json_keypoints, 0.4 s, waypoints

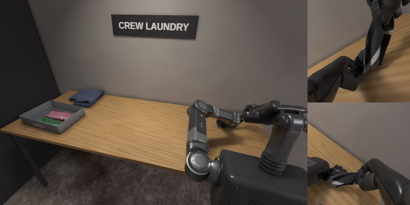R 701 -115 126, 14 19 -97, 96 22 18, 0, tips 15 48 120, 19 57 125, 4 55 124, -13 51 122, -28 54 109. L 667 7 12, 14 -5 -99, -95 -28 -12, 1, tips 16 -47 118, 21 -61 123, 5 -63 123, -13 -64 122, -28 -66 109. Base. Camera -339 292 733, 83 25 -50, 30 -95 2
{"right": {"points": [684.8, -138.4, 242.6, 691.9, -117.5, 124.2, 711.1, -113.1, 127.9], "thumb": [14.7, 48.2, 120.5], "index": [19.0, 57.3, 124.9], "middle": [3.9, 55.1, 124.0], "ring": [-12.5, 51.4, 121.9], "little": [-27.7, 53.7, 109.2]}, "left": {"points": [649.9, 12.5, 130.9, 657.3, 3.7, 11.0, 676.9, 9.5, 13.6], "thumb": [15.9, -46.6, 118.0], "index": [21.4, -61.2, 123.5], "middle": [4.6, -63.1, 123.0], "ring": [-12.5, -64.3, 121.8], "little": [-28.0, -66.3, 109.3]}, "base": [0.0, 0.0, 0.000]}

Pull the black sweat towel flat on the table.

{"right": {"points": [684.9, -138.4, 242.0, 692.1, -117.5, 123.7, 711.3, -113.1, 127.3], "thumb": [18.9, 70.1, 108.2], "index": [19.6, 38.3, 116.8], "middle": [4.5, 48.8, 121.0], "ring": [-12.6, 52.2, 121.9], "little": [-27.6, 54.6, 109.3]}, "left": {"points": [650.6, 12.1, 130.3, 661.9, 4.7, 10.6, 680.8, 10.4, 13.8], "thumb": [17.8, -52.2, 116.3], "index": [20.3, -52.2, 121.5], "middle": [4.5, -58.2, 123.4], "ring": [-12.5, -58.5, 121.9], "little": [-27.8, -60.8, 109.3]}, "base": [0.0, -0.4, 0.000]}
